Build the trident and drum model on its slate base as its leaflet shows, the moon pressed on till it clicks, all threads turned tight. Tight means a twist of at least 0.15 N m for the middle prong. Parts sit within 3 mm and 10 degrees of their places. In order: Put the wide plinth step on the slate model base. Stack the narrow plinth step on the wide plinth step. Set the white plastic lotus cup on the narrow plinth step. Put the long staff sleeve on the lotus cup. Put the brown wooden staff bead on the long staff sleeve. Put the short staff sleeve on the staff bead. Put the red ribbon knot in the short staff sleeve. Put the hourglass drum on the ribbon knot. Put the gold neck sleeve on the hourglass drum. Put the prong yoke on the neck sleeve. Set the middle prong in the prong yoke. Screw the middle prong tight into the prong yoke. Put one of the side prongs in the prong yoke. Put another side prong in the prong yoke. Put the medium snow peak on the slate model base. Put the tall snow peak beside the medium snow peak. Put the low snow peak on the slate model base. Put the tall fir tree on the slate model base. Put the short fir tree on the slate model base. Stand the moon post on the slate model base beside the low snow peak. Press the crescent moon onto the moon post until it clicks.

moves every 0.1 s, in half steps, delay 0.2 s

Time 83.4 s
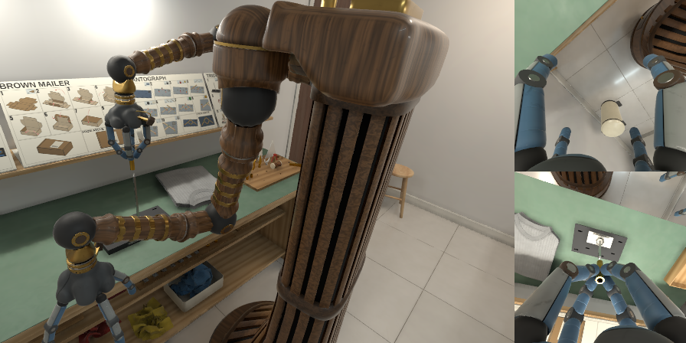C527 R399612486500600500404500473011t500485678i514500679m500515678r484499679e468517560 L407682381500600500558500582195t500610679i610500679m500390679r390500679e483643446

hold
R506498501
R508498503
hold
hold
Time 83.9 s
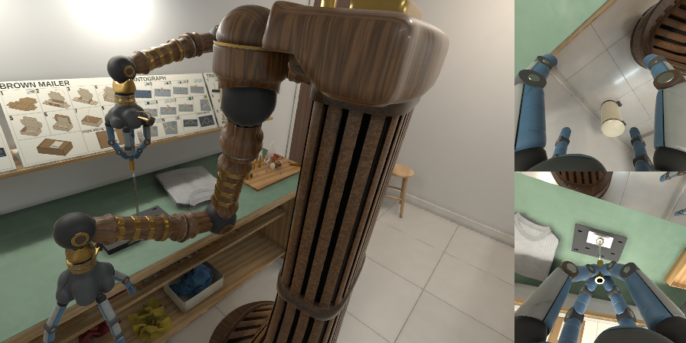C527 R399612486500600500404500473011t500485679i514499679m500515678r484500679e468517560 L407683381500600500558500582195t500610679i610500679m500390679r390500679e483643446

R504498501
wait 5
R504502501t499508495i488500493r513500493
R502504500
R502510498
R504516499500500498500
R504520501
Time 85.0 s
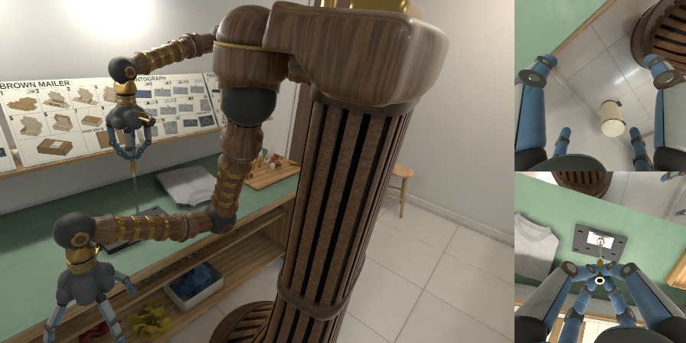C527 R400612486500600500404500473011t500485678i514500679m500515678r484499679e468517561 L407682381500600500558500582195t500610679i610500679m500390679r390500679e483643446

R504520501e495514495
R504522499e497508495
R504528499
R504538501
R504548501500500502500
